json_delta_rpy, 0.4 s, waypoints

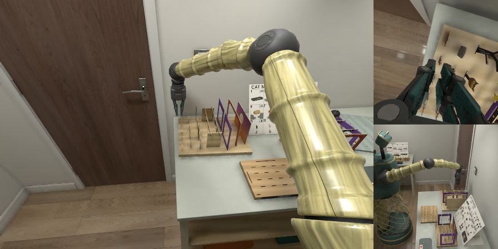R 940 -101 144, -2 0 -100, -11 -99 0, 13. Base. Camera 136 -15 673, 78 -13 -62, -16 -99 0

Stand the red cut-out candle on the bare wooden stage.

{"arm": {"position": {"x": 13.7, "y": -7.8, "z": -35.5}, "rotation": {"roll": -0.1, "pitch": -0.6, "yaw": 0.0}}}
